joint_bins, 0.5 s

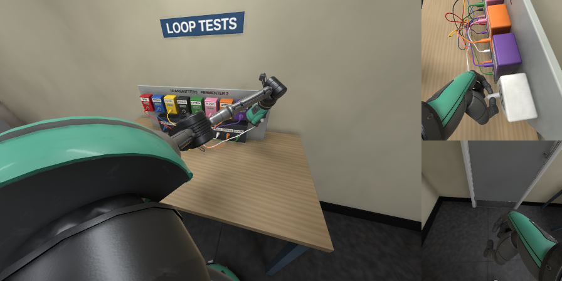R joints 100 99 -107 129 -132 72 -56, 421 -415 173, 37 27 -89, 26 -95 -18, 11, tips 18 29 107, 18 65 108, 7 44 74, -10 40 66, -22 39 59. L joints 66 37 -43 63 32 -101 159, 635 413 172, 60 3 -80, 65 -60 47, 1, tips 18 -34 107, 18 -56 109, 7 -44 65, -10 -42 58, -22 -41 52. Torso joints 295. Base. Head 52 37. Camera 87 69 560, 45 63 -64, 78 -62 -6

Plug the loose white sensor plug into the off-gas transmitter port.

128 128 128 128 128 128 128 28 128 128 128 128 128 128 128 128 128 128 128 128 128 128 128 128 128 128 128 128 128 128 28 128 135 129 127 119 129 128 128 134 128 130 132 129 130 132 128 128 128 128 128 128
